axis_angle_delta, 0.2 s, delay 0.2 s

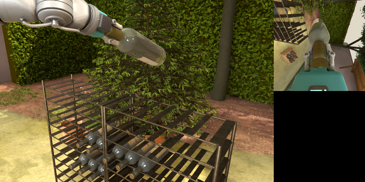R 364 -567 1299, 82 -46 -33, 29 -16 94, 31. Camera -213 -684 1323, 95 10 -31, 10 -99 1

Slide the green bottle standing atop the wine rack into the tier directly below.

position: -0.7 0.2 0.3; rotation: -0.45 -0.80 -0.39 1.4; gripper: 2.1
